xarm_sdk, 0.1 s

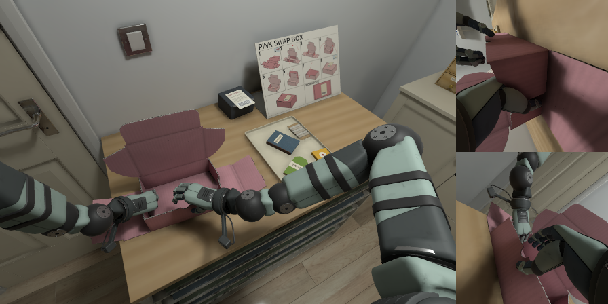R 441 19 80, 31 43 -85, 50 69 53, 43, tips 12 12 104, 17 68 106, 3 68 105, -11 69 102. L 519 136 17, 65 12 -75, -7 99 10, 0, tips 11 -32 105, 18 -43 104, 3 -43 105, -11 -41 102. Base. Head -14 49. Camera 128 -20 636, 64 -16 -75, -25 -97 0
right.set_servo_cartesian([441.1, 19.0, 79.6, 148.3, -0.1, 144.0])
right.set_gripper_position(455)
right.move_thumb(11.8, 12.2, 104.2)
right.move_index(17.2, 67.7, 105.6)
right.move_middle(3.3, 68.2, 105.1)
right.move_ring(-10.5, 68.7, 101.9)
left.set_servo_cartesian([519.5, 135.6, 16.7, 172.7, 41.0, 179.4])
left.set_gripper_position(0)
left.move_thumb(10.5, -32.1, 104.8)
left.move_index(17.7, -43.5, 103.7)
left.move_middle(3.3, -42.6, 105.2)
left.move_ring(-10.6, -41.5, 101.7)
base.move(0.0, 0.0, 0.0)
head.move(-14.3, 48.7)

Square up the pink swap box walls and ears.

right.set_servo_cartesian([419.9, -6.5, 82.2, 147.8, -0.3, 146.5])
right.set_gripper_position(454)
right.move_thumb(11.8, 11.3, 104.2)
right.move_index(17.2, 67.6, 105.6)
right.move_middle(3.3, 68.1, 105.1)
right.move_ring(-10.5, 68.6, 101.9)
left.set_servo_cartesian([516.4, 138.8, 4.8, 171.3, 41.5, 178.3])
left.move_thumb(14.3, -48.0, 99.1)
left.move_index(17.3, -38.6, 102.0)
left.move_middle(4.2, -37.8, 102.7)
left.move_ring(-10.0, -40.1, 101.2)
head.move(-14.2, 48.7)
